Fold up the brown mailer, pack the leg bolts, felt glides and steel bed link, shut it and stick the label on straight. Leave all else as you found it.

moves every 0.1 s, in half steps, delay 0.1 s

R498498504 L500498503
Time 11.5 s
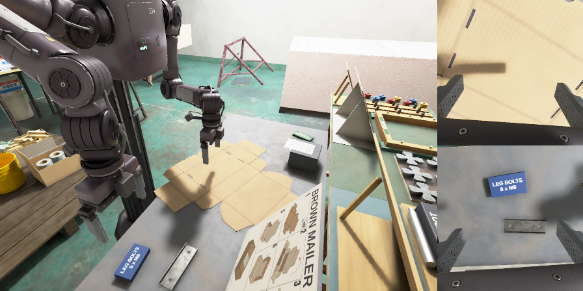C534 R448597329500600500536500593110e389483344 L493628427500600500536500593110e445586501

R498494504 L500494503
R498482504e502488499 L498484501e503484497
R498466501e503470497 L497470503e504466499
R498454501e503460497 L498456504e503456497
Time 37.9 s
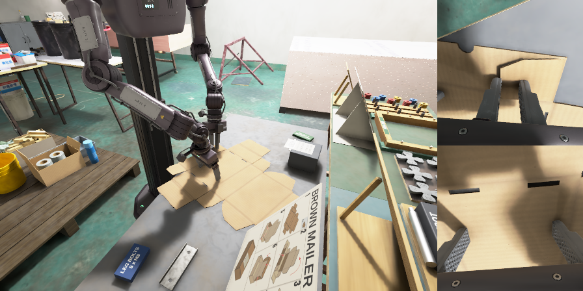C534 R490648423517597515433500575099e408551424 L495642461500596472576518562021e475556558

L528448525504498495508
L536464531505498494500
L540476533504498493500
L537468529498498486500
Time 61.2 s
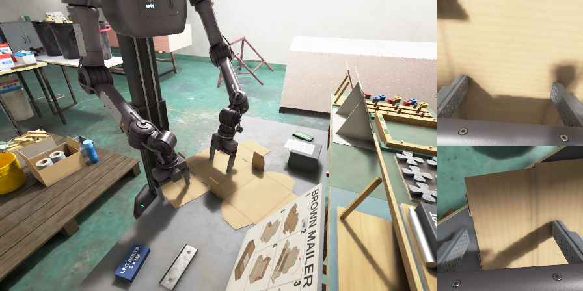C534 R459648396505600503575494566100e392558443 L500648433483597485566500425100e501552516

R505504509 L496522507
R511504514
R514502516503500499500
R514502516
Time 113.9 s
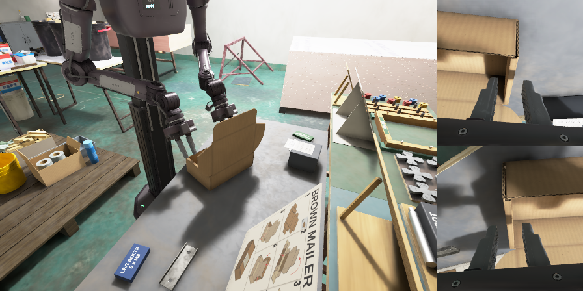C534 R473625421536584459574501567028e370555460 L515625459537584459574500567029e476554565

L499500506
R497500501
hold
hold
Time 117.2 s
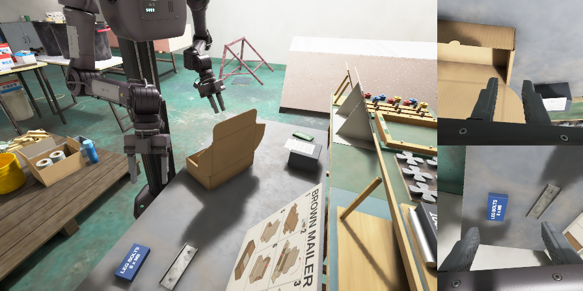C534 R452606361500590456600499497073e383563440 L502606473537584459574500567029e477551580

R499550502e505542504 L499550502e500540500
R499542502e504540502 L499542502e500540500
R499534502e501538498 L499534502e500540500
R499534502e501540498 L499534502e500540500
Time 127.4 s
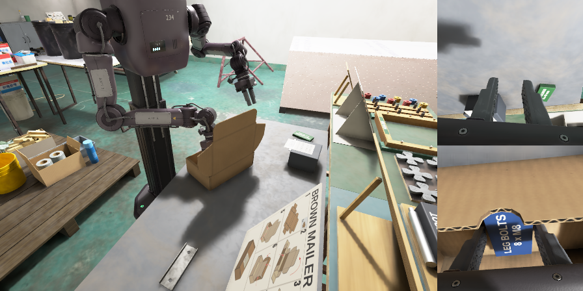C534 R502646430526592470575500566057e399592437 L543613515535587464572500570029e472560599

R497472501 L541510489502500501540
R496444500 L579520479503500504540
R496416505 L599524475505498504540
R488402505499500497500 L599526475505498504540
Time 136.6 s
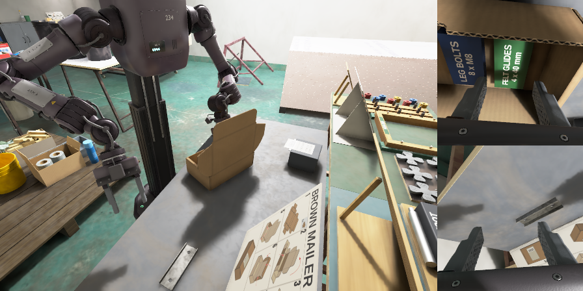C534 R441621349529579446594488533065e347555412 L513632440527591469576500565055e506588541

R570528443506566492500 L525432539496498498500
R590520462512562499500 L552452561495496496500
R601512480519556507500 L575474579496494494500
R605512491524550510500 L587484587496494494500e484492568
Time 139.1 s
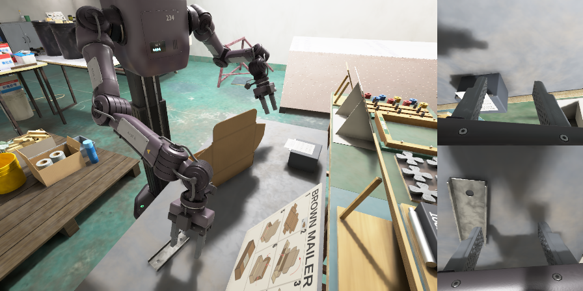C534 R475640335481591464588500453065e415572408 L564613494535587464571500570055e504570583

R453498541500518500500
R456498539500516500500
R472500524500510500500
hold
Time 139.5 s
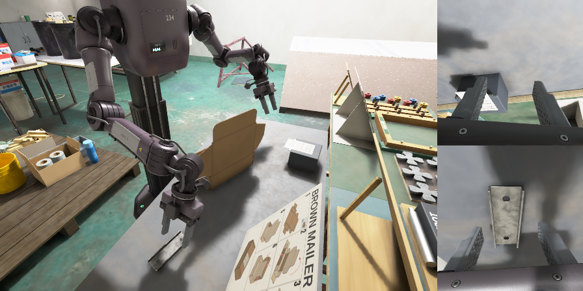C534 R467640343478591466583500444065e407579413 L563613494535587464571500570055e504570583

hold
hold
hold
hold
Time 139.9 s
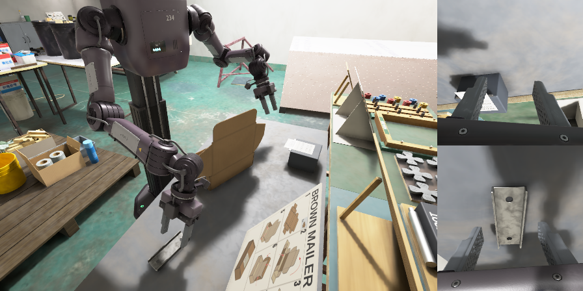C534 R467640343477591467583500444065e407579413 L564613494535587464571500570055e504570583

R488512492500508500500
R479526483500516500494
R481530484500512500500
R487526489
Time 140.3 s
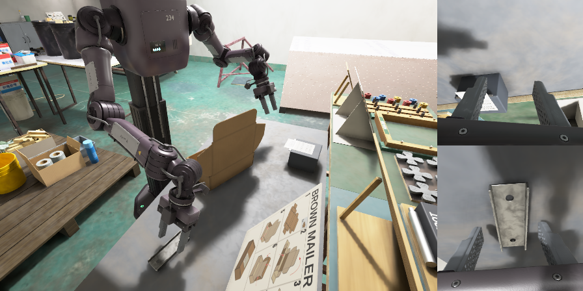C534 R464645340475591469578500438065e408578411 L563613494535587464571500570055e504570583

R491514496
hold
hold
R499498502500500500470
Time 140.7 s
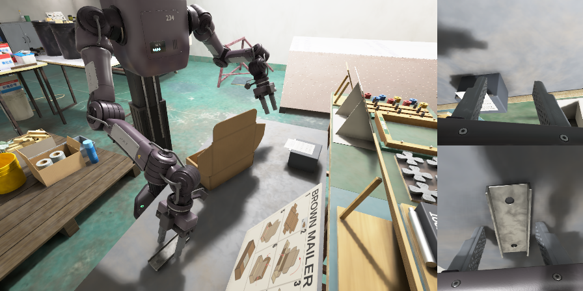C534 R464647340475591468578500438059e408577411 L563613494535587464571500570055e504570583

hold
hold
R497500501
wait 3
R497462501
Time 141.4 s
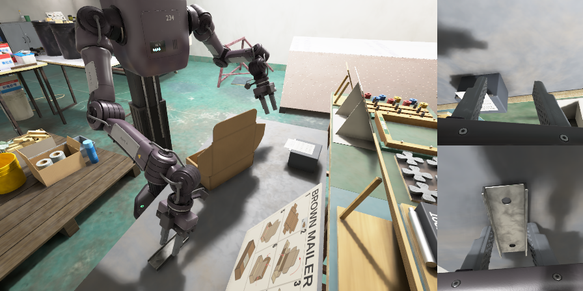C534 R464647340475591468578500437040e408577411 L563613494535587464571500570055e504570583

R496426507501496498500
R491420527500484496500
R483434552501474494500
R478442576502462492500
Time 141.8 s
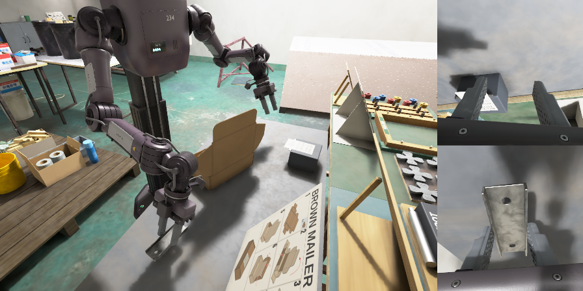C534 R462632345481592466585498447040e401583418 L563613494535587464571500570055e504570583

R478448594502450492500
R485454604502446492500
R492458607501446494500
R500464609501446494500e497522606
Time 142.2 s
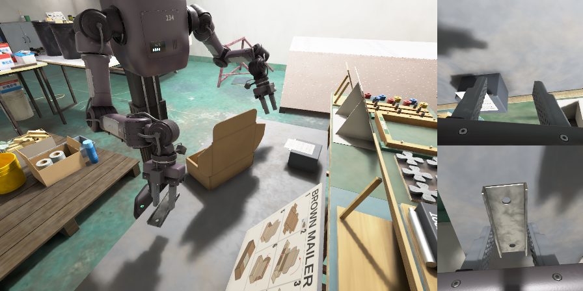C534 R459622364499593464597493478040e392592440 L563613494535587464571500570055e504570583

R510468612500444496500e507514604
R522476613499444497500e504508587
R536484613498448499500e497502565
R549492609497450501500e489500532
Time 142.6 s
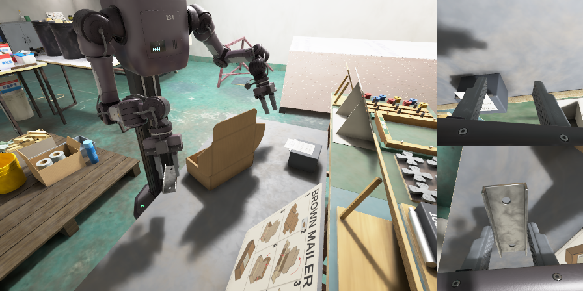C534 R462616389516593466598490520040e391594459 L563613494535587464571500570055e504570583

R559500602495452502500e485500499
R570510594495456502500
R577518589496460505500
R582526583495466506500
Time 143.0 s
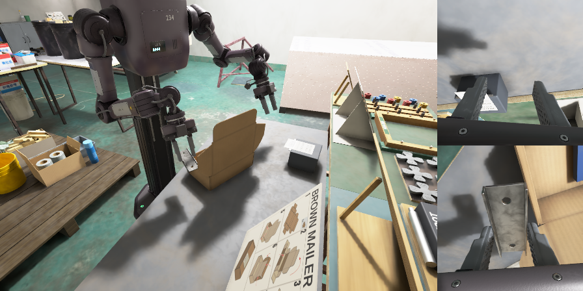C534 R476617410525592469585494552040e389594453 L563613494535587464571500570055e505570583

R580526573493470505500
R548518543494482504500
R514506516
hold
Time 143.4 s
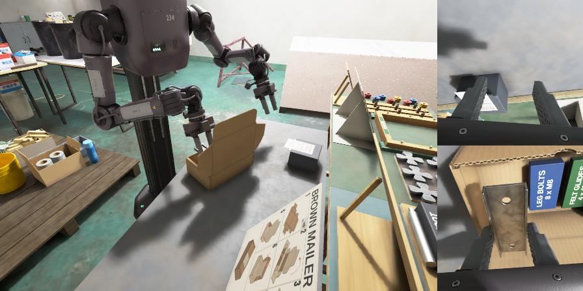C534 R489622422526591469576501566040e393593441 L564614494535587464571500570055e504570583

hold
hold
hold
R501498498
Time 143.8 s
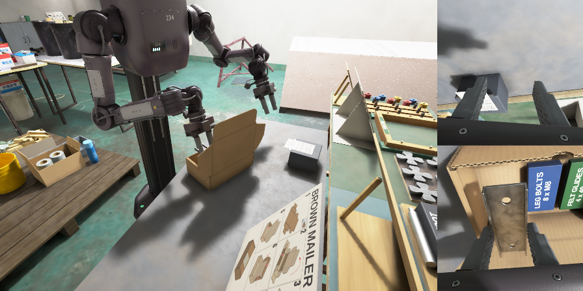C534 R489622422527591469575500566040e393593441 L563613494535587464571500570055e504570583

hold
R498498499
hold
hold
R505534494
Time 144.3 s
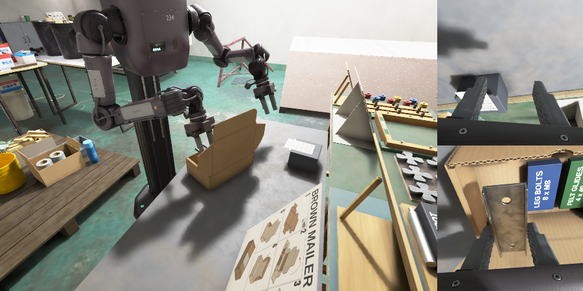C534 R490622422527591469575500566040e394593441 L563613494535587464571500570055e504570583

R510570489
R504584487
R498582495
R494568499
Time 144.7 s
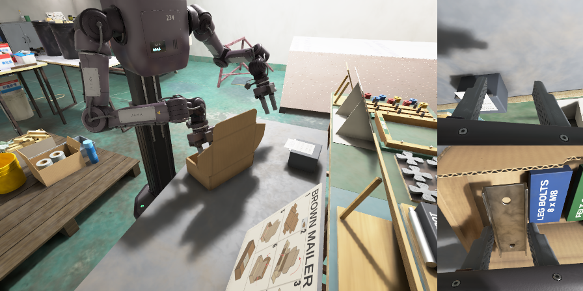C534 R492637420526591469576501565040e392585421 L564613494535587464571500570055e504570583

R495550502501498498510e506476461
R497526501501498498508e507486481
R496506498500500500500e504496495 L497498501
hold
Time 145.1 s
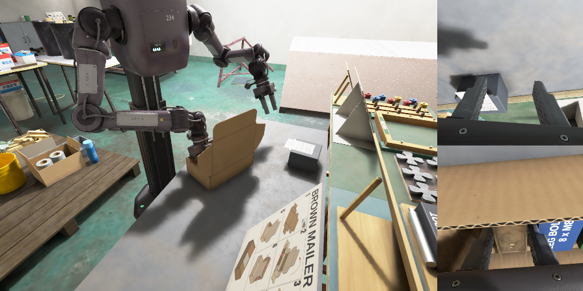C534 R491646420527591469575500566040e393582415 L563613494535587464571500570055e504570583

hold
hold
hold
hold
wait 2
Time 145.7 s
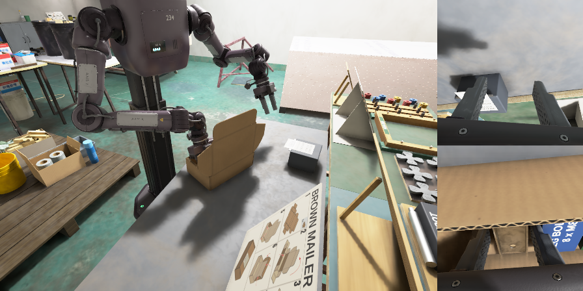C534 R491646420526591469575500566048e393582415 L563613494535587464571500570055e504570583

hold
R496498500
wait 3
R497480501
R498456504
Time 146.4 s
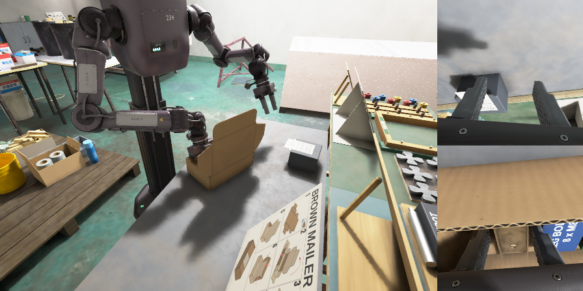C534 R491646420526591469575500566048e392582416 L563613494535587464571500570055e504570583

R496436507
R494424508
R492416507
R490420506
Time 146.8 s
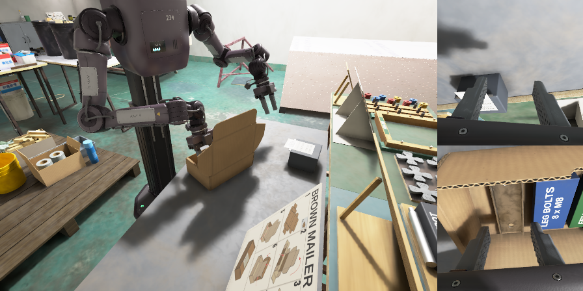C534 R490631422527591470575500566048e393590433 L563613494535587464571500570055e504570583

R490452502
hold
hold
hold
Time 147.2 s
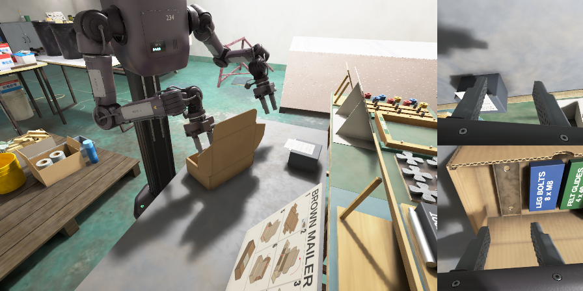C534 R489622422527591469575500566048e394593442 L563613494535587464571500570055e504570583

hold
R498490504e507494504 L496490503e503492499
R499478502e507480504 L497478501e504480497
R497466501e504466500 L497466501e502468496
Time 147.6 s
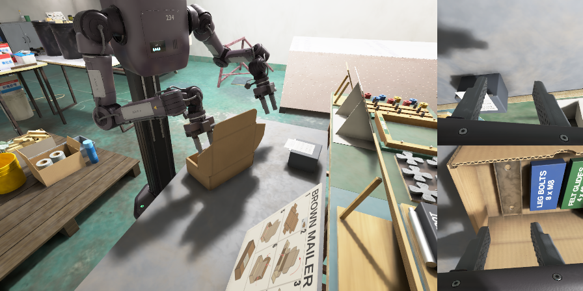C534 R489621422527591469575500566048e395591443 L563612494535587464572500570055e505568583

R496456498e505460504 L497456501e504460497
R496448498e508462515 L496446500e511456496
R497452501e505462512 L498450499e509458495
R496458503e502460501 L498458499e504460497
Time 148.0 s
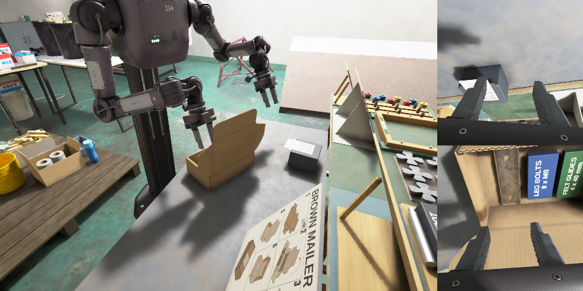C534 R489611422527591469575500566048e396583445 L563602494535587464572500570055e506559583

R497462501e502458496 L497462501e501460498
R498462499e501460498 L496460500e501460498
R496460498e502460501 L496458500e504462497
R496460500e502460501 L497460501e504462497
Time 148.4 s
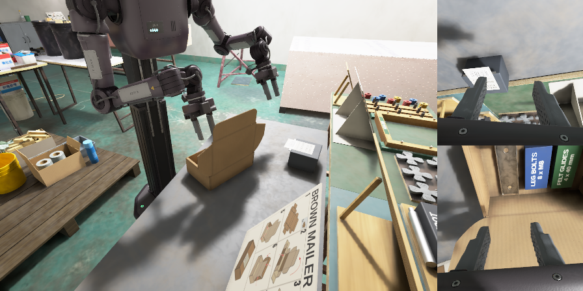C534 R489602422527591469575500566048e396574445 L563593494535587464571500570055e506550583

R497462501e502460496 L497462501e501462498
R497462501e502460496 L497460501e501462498
R498460499e501460498 L497460501e504462497
R498460499e501460498 L497460501e504462497
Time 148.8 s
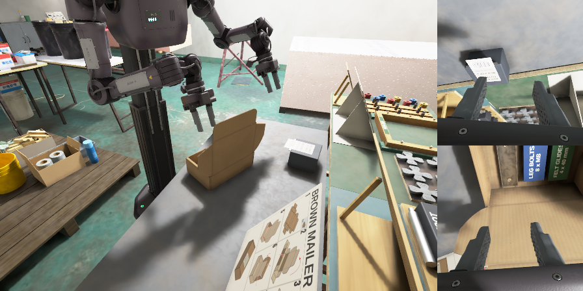C534 R489592422527591469575500566048e396565445 L564583494535587464571500570055e505541583

R497466501e499460493 L496466500e499464497
R496476500e495460482 L496474500e494466499
R496488500e498476486 Le498482499
Re502494496
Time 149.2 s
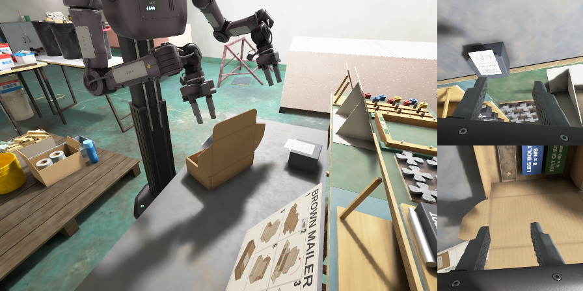C534 R489587422526591469575500566048e395558442 L563578494535587464571500570055e504535583

L498498499
hold
hold
R490520466499486493519 L474520454496514498512
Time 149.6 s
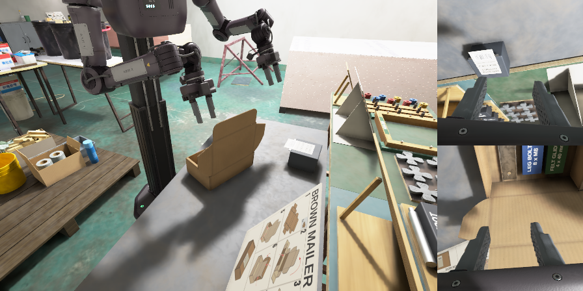C534 R489587422526591469575500566048e395558442 L564579494535587464571500570055e504535583

R482542433499474488500e424454374 L450544406493528496500
R474550416497468487500e403430370 L441550389494530495500
R474548418493466483500e404418392 L441550389492530494500
R472544421486462478500e407414417 L443552394491532496500
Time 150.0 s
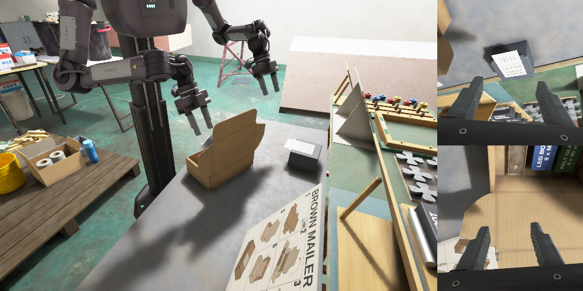C534 R486596408539588474561497579059e376544416 L554588475529584455583501555067e504541575

R473538429481458475500e420422445 L442554396491532496500
R481520453485472481500e453450473 L442552396489532495500
R491504482493490492500 L445550399489532495500
L465532436493522496500
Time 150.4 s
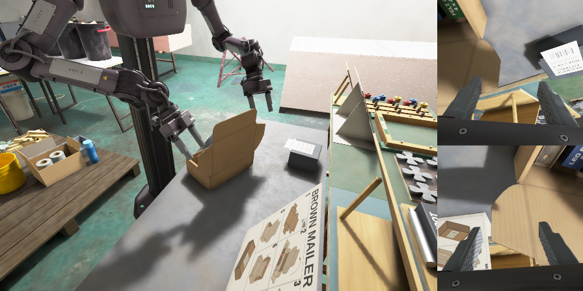C534 R482603396556579476541498591067e365533409 L542600451520580443594501534067e504548564

L486512478
hold
R498498504 L496498503
hold
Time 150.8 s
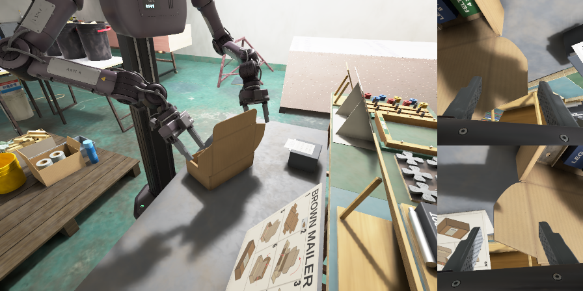C534 R482603396556579476541499591067e365533409 L539603445517579441596500527067e504548562

hold
hold
L501498498
hold
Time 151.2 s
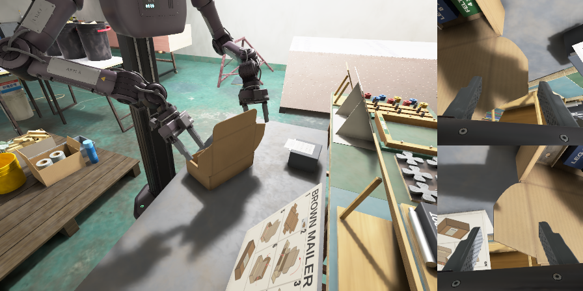C534 R482603396556579476541498591067e365533409 L539603445517579441596500527067e504549561

hold
hold
Re500510509
Re498526528
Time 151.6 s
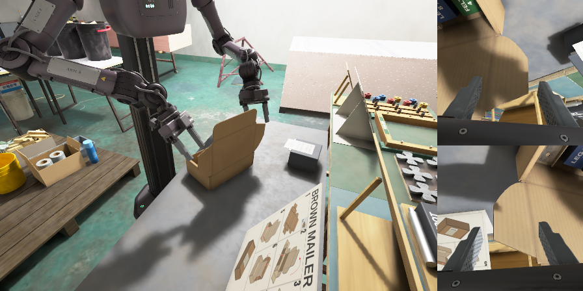C534 R482603395557579476541499591067e365534410 L539603445517579441596501527067e504549561

Re496536545
Re498540555
Re502542559
Re506540561
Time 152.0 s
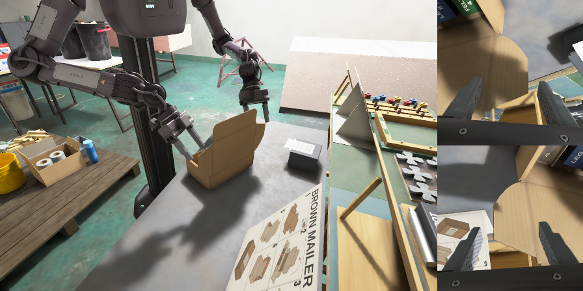C534 R482603396557579476541498591067e364542421 L539603445517579441596500527067e504549561

Re510538565
Re516538568
Re517534564
Re514520540
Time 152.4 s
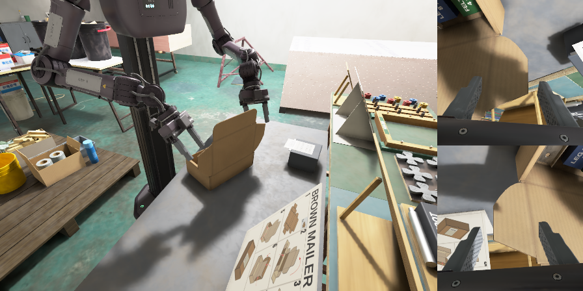C534 R482603396557579476541498591067e366550436 L539603445517579441596501527067e504549561

hold
hold
R501504498 L499504497
R517528493 L503528479
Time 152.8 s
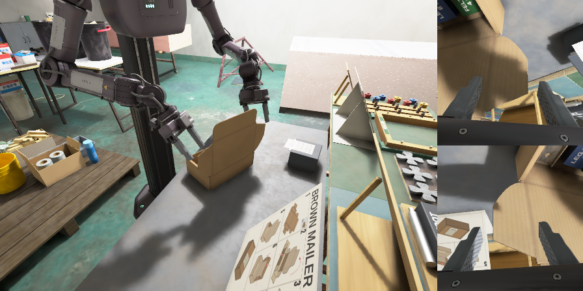C534 R482603395556579476541499591067e367551437 L539603445517579441596500527067e504549561

R533552487497500501494 L507550463500500500494
R533546487 L508546466
R520526492500500500488 L505526480500500500488
R508510502 L496510494
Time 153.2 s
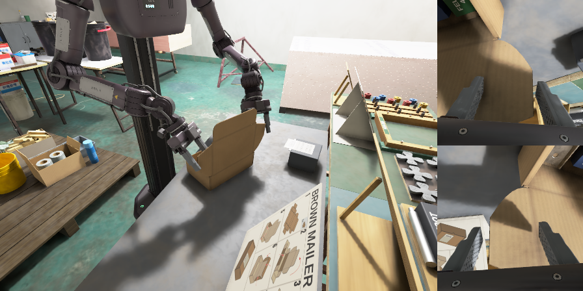C534 R488613393556579475541499591067e374553436 L541612438516579441596501527055e505551553

R500500509 L491500500
R500498509 L488496501
R501498507500504500500 L491498500500496500500
R500500509500518500500 L491500500500482500500
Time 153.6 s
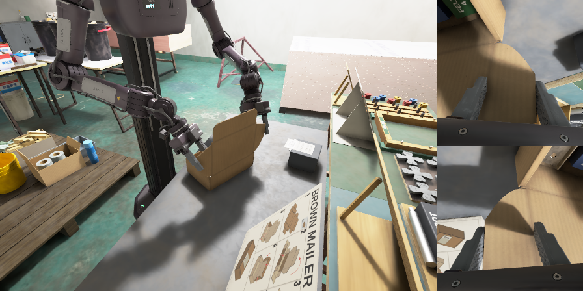C534 R489613394556579474542500591055e374553436 L540613438517579441596501529056e504551553

R497500510498536499500 L489498504500466500500
R494498513498544499500 L486498506500456500500
R495498515500544500490 L486498506501454498491
R497498514500544500500 L485498504501456498500
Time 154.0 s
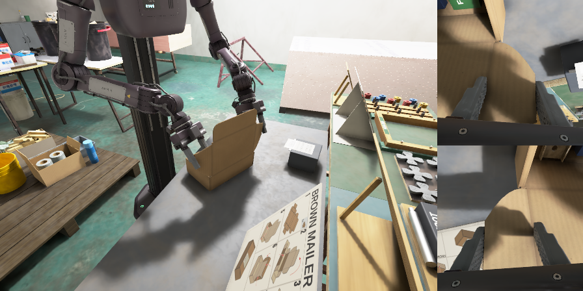C534 R487613395545579458567500574056e376555439 L539613439535579450583500556056e498553554

R497498514500542500481 L485498504500458500482
R497500521500526500500 L479498506500474500500
R494500526500508500472 L475500510500492500490
R493498528 L473500514
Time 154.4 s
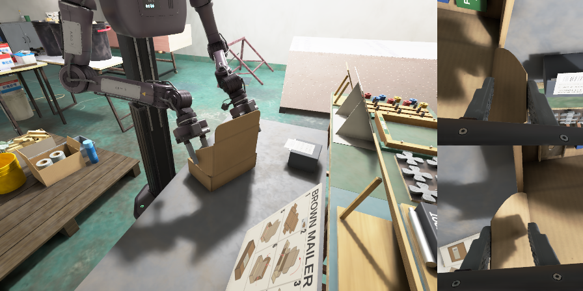C534 R486613399536579450581501559028e380556439 L535613441544579458570499572028e498554552

R493498528500498500491 L472500511500502500491
R496498527 L474498507
R500498527500500500491 L473498505500502500491
R504496524500500500500 L477498502
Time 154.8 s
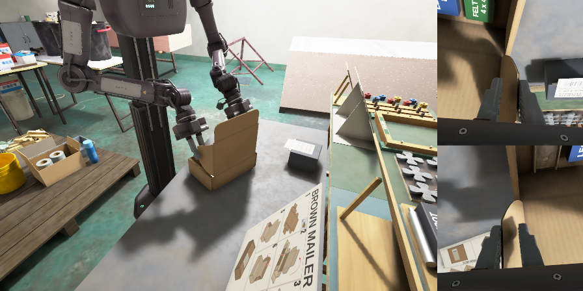C534 R485613404536579450581501559011e379556439 L530612443544579457570499571011e497554554

R507496521500498500496 L477498497500500500497
R510498521500498500497 L478498494500500500500
R508498515500500500495 L481498493500502500494
L490498497
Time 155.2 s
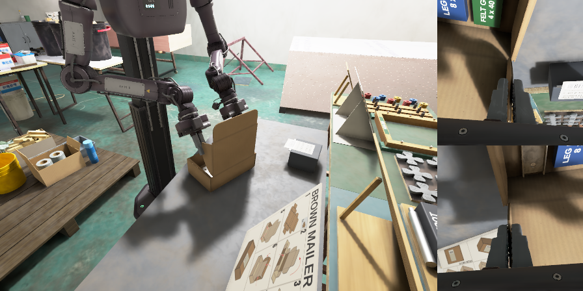C534 R487613408536579451580501560004e381556439 L526612442544579457571499571002e497554553

R498498504
R496500500 L498498504
R494500504497498496500 L498500504497500496500
R488510512485500486500e486496493 L492510512485500486500
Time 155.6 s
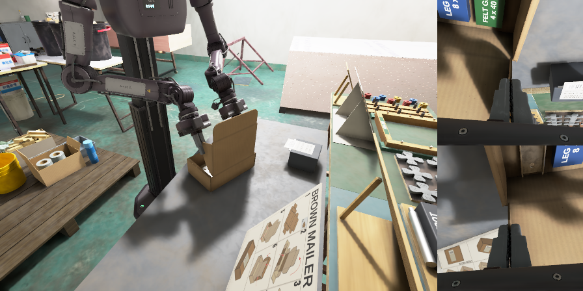C534 R487613408537578450580500560002e381556439 L526613442544578456571500571002e497554554

R483520521472500475500 L486518520472500475500
R480526523465500472500 L481524526466500470500
R480528522465500472500 L481526524466500470500
R481532520466500470500 L484528519466500470500
